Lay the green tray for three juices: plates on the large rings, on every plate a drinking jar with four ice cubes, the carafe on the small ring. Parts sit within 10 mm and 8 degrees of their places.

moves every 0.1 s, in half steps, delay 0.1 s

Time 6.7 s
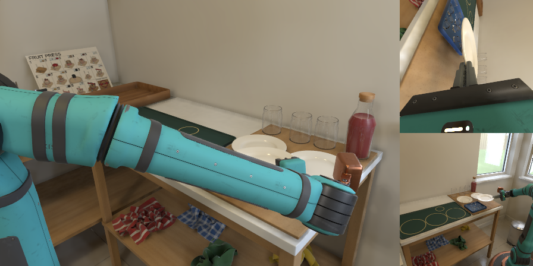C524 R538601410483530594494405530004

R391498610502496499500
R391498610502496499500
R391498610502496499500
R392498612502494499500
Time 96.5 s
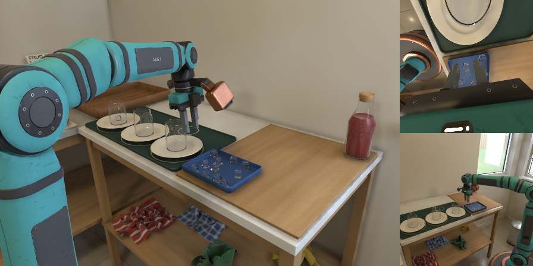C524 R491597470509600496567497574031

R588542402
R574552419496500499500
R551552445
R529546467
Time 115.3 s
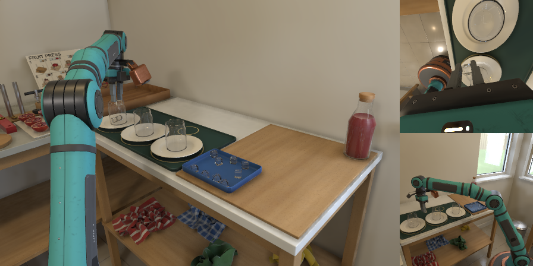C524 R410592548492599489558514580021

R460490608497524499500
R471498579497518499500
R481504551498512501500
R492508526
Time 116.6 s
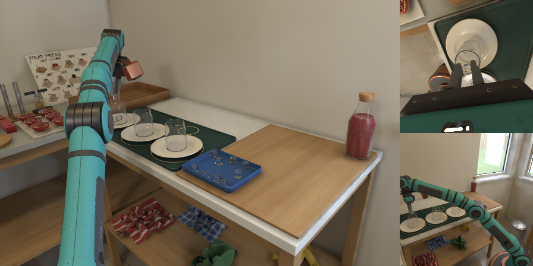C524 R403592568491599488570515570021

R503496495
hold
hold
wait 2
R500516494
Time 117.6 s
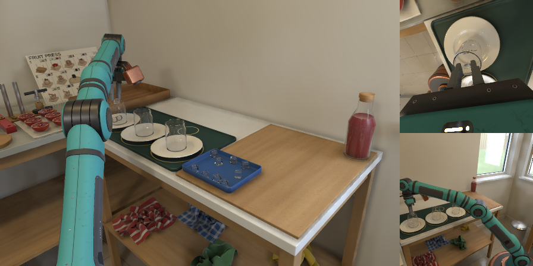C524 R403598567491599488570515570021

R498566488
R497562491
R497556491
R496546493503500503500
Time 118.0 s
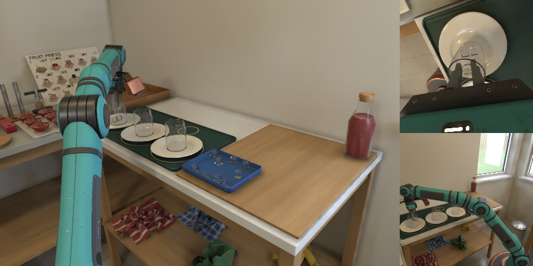C524 R402609565491599488570515570021

R494536494506502504500
R495522497509502508500
R496510499509502508500
R499502498501500502500
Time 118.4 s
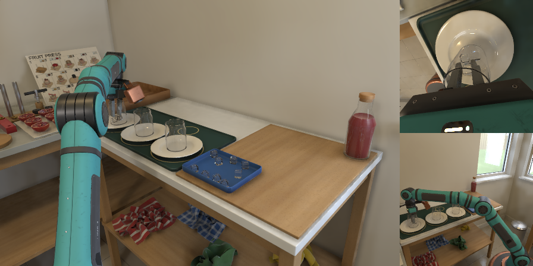C524 R402615565488599491570515570021

R504496494494498494500
hold
hold
hold
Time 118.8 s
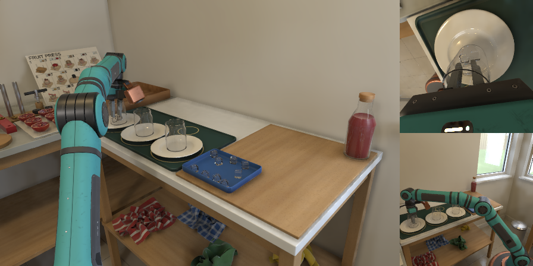C524 R402616565490599489570515570021

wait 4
R499498498
hold
hold
R499496496500500500510
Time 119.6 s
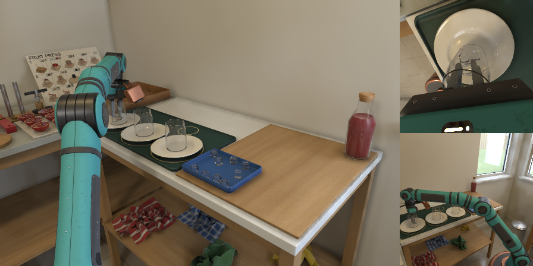C524 R402616565491599489570515570021

R499496496
hold
R499496498500500500496
hold
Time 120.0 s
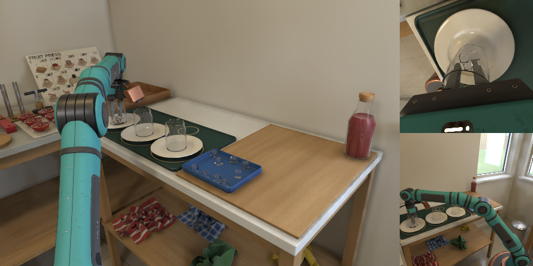C524 R402616565491599489570515570027

hold
hold
hold
hold
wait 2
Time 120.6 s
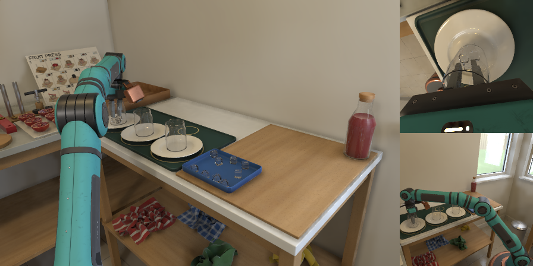C524 R402616565491599489570515570022

hold
R502472499
R503446501500500500494
R506416504
R509400501
R524394484500494500500
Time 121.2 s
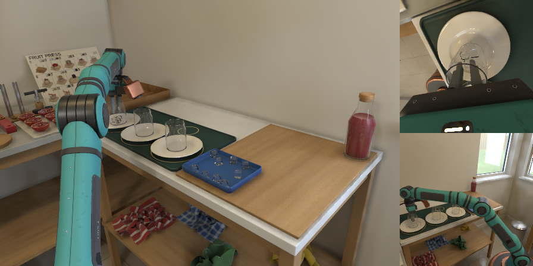C524 R402610565491599489570515570016

R542400461503488501500
R567424434503480503500
R585448413505474503500
R598470400505470503500
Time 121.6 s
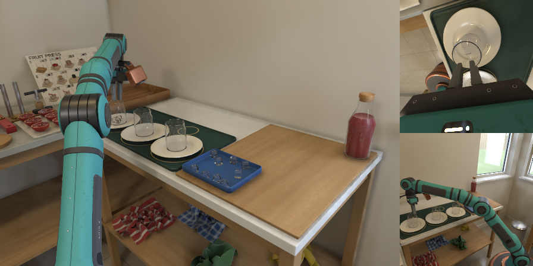C524 R407595561491599489566515574016

R602480395505468503504
R604484394505466503500
R604484394505466503500
R604484394505466503500
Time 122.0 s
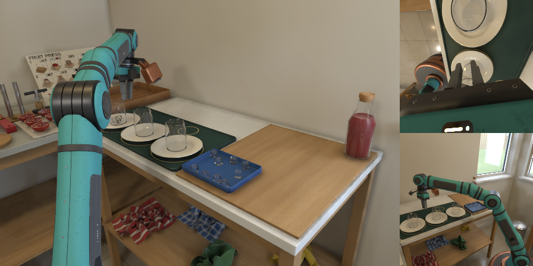C524 R423591546491599490552514584020

R604482394505468503500
R603482392505468503500
R603482392505468503500
R603484392505468503500
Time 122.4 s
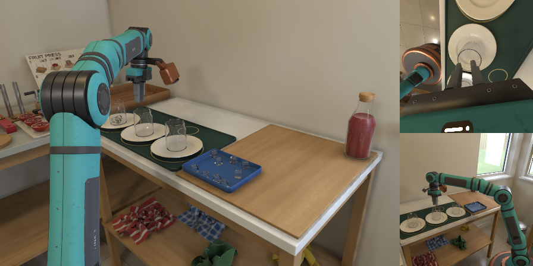C524 R439589530490599491536512593020

R604484394505466503504
R604486394505466503500
R604488394505466503500
R604494394504468501500
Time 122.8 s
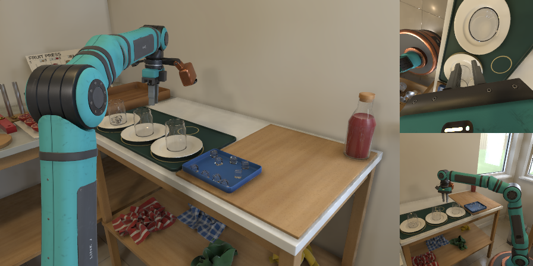C524 R455587513490599492518510598024

R604498394504466501500
R604504394505466503500
R604510394505466503507
R602518395505466503500
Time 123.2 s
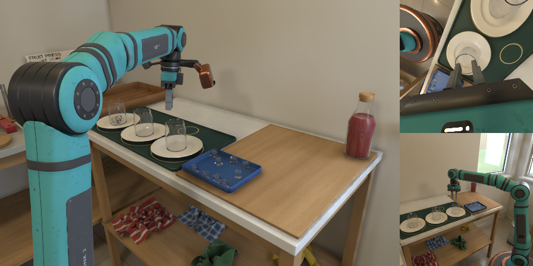C524 R471587497490599493499507600024

R600526395505466503500
R599536398505466503500
R600542400505466503500
R596554403504468501500
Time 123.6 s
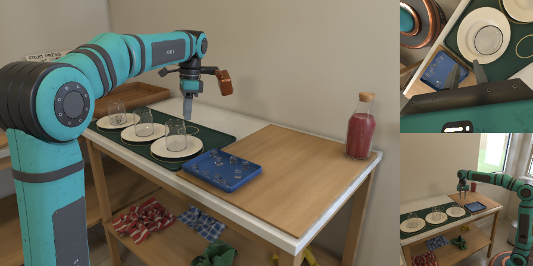C524 R487591481489599494481504598031

R591562407504468501500
R577570420504472501500
R561572436504478501500
R539562458503486501500
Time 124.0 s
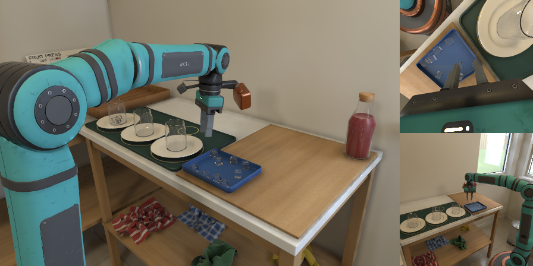C524 R502600466488599494464501593031

R522550476502492499500
R509532489
R503520495
hold
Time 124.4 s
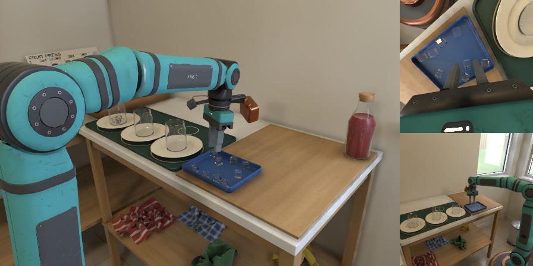C524 R507609461488599495458500591031

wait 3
R499498498
hold
R499508498500498500500
R502528499
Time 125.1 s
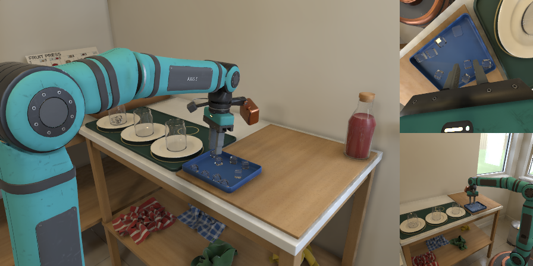C524 R507610461489599495458500591031

R502542499500496500500
R502546499
R499536498
R499522498
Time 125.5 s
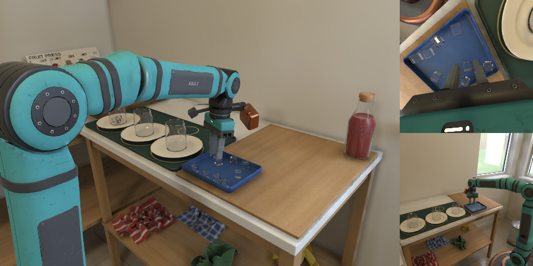C524 R508616461489599495456500590031

R499510498
hold
R499500498
R497498499500500500487
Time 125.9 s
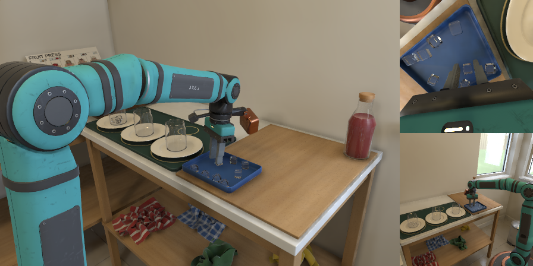C524 R508619461489599495456500590031

hold
hold
R499498498
hold
R499498498500500500497
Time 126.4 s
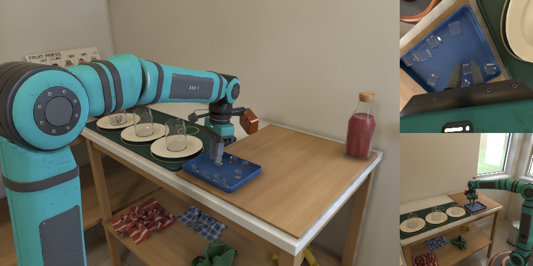C524 R508619461489599495456500590021

hold
R499498498500500500497
R499498498500500500497
R499498498500500500497
R497494499500500500497
R494468502500500500497
R489438510500500500497
R466414530499498498497
R444404552501494496497
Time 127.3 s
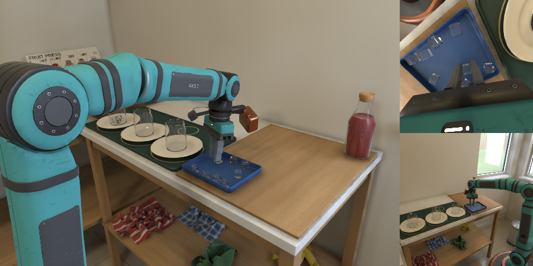C524 R507616461488599494456500590021

R423406572500492494497
R412412584500490494497
R407420588498490494497
R404428591498490494497
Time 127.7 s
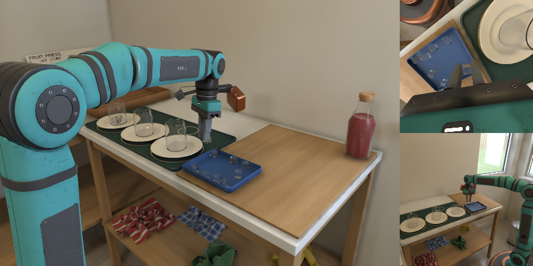C524 R497601471492599494453501588021

R400436594499490496497
R397442597501490496497
R396450600501490496497
R394458600501490496497
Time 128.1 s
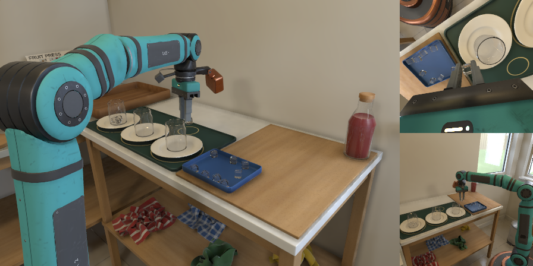C524 R482591486495600492448504585021

R392466601500490494497
R390474601501490496497
R390482601501490496497
R391488603501492496497
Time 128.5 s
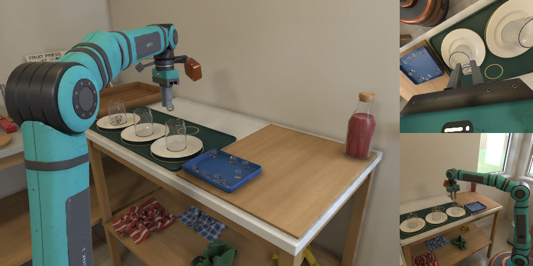C524 R465585502499600492443506582021

R391494603499492496497
R391498603498492494497
R391500603499490496500
R391502603501490496497
